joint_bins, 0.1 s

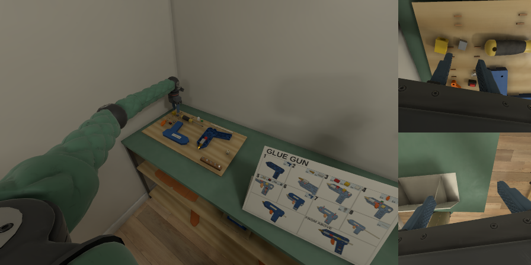R joints 101 81 -89 110 -84 100 -150, 645 -560 1168, 0 0 -100, 0 -100 0, 110. L joints 70 39 -67 48 72 -87 -23, 1002 528 876, 0 -1 -100, -49 -87 1, 43. Torso joints 711. Base. Head 20 40. Camera 143 27 1479, 71 26 -65, 34 -94 0

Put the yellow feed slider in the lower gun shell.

128 128 128 128 128 128 128 255 130 124 128 116 127 130 117 101 128 128 128 128 128 128
